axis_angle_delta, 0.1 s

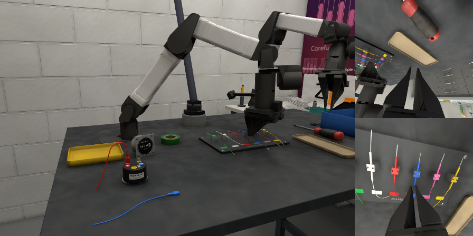R 297 36 34, -2 8 -100, -27 96 9, 8. L 398 269 115, 21 -47 -86, 92 38 1, 13. Camera 859 -524 252, -87 45 -22, 46 89 0

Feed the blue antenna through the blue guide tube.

right position: 0.0 0.0 0.0; gripper: 0.8
left rotation: 0.45 0.10 0.89 0.2
